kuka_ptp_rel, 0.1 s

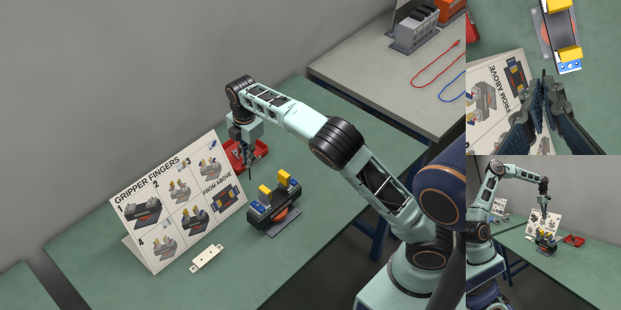R joints -32 39 -41 77 23 74 81, 591 63 295, -1 -3 -100, -100 0 1, 4. Torso joints 428. Base. Camera -176 749 1426, 53 -43 -73, -68 -73 -6

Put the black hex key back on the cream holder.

PTP_REL {A1 -1.12, A2 1.30, A3 0.93, A4 -0.51, A5 0.33, A6 -0.91, A7 0.91}
GRIP(0.0)
